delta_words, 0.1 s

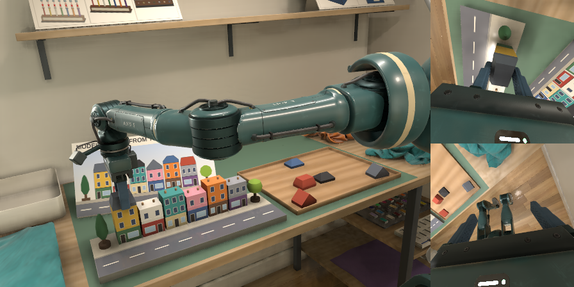R 722 192 1034, -12 99 -1, 99 12 4, 110. L -250 386 760, -1 100 0, -42 -1 91, 43. Base. Camera 1290, -2 32 95, 100 7 0

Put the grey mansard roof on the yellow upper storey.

L down 1 tipaway 0 open 12 B500500500
